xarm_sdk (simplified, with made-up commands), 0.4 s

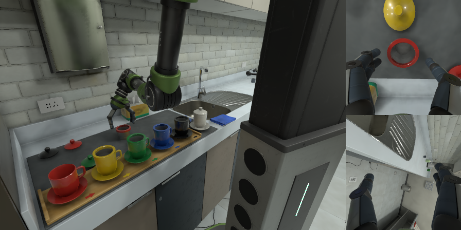R 426 -456 253, 70 -48 -52, 43 -30 85, 126, tips 0 -75 146, 12 74 147, -12 74 147. L 506 354 95, 0 0 -100, -29 96 0, 96, tips 0 57 145, 12 -56 147, -12 -56 147. Base. Camera -343 418 482, 85 -35 -39, -39 -92 -1
right.set_servo_cartesian([425.6, -456.1, 252.7, 121.5, 0.0, 55.5])
right.set_gripper_position(850)
right.move_thumb(0.0, -74.9, 145.6)
right.move_index(11.5, 73.7, 146.7)
right.move_middle(-11.5, 73.7, 146.7)
left.set_servo_cartesian([506.4, 353.7, 95.3, 179.9, 0.0, -163.0])
left.set_gripper_position(648)
left.move_thumb(0.0, 57.2, 145.3)
left.move_index(11.5, -56.0, 147.1)
left.move_middle(-11.5, -56.1, 147.2)
base.move(0.0, 0.0, 0.0)

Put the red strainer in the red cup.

right.set_servo_cartesian([425.3, -456.0, 252.8, 121.6, -0.1, 55.5])
right.move_index(11.5, 73.6, 146.8)
right.move_middle(-11.5, 73.6, 146.8)
left.set_servo_cartesian([507.0, 353.5, 70.3, 179.9, 0.0, -163.0])
left.set_gripper_position(529)
left.move_thumb(0.0, 44.2, 145.3)
left.move_index(11.5, -46.0, 146.1)
left.move_middle(-11.5, -46.1, 146.2)
base.move(0.1, 0.0, 0.0)
